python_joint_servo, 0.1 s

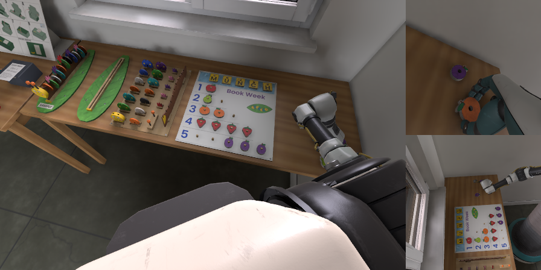R joints 0 43 65 18 -96 132, 213 -641 774, 0 0 -100, -84 -55 0, 45, tips 15 16 124, 24 75 125, 6 77 125, -10 41 65, -21 39 59. Torso joints 411. Base. Camera 55 -30 1497, 46 -18 -87, -36 -93 0
arm.servo_j([-0.001, 0.749, 1.128, 0.309, -1.669, 2.307])
arm.gripper.move(0.045)
arm.move_thumb(0.015, 0.016, 0.124)
arm.move_index(0.024, 0.075, 0.125)
arm.move_middle(0.006, 0.077, 0.125)
arm.move_ring(-0.010, 0.041, 0.065)
arm.move_little(-0.021, 0.039, 0.059)
torso.move(0.411)
base.move(0.000, 0.000, 0.000)

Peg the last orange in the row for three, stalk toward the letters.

arm.servo_j([0.001, 0.747, 1.122, 0.311, -1.664, 2.306])
arm.gripper.move(0.029)
arm.move_thumb(0.016, 0.032, 0.122)
arm.move_index(0.023, 0.069, 0.124)
arm.move_middle(0.006, 0.070, 0.123)
arm.move_ring(-0.010, 0.040, 0.063)
arm.move_little(-0.021, 0.040, 0.056)
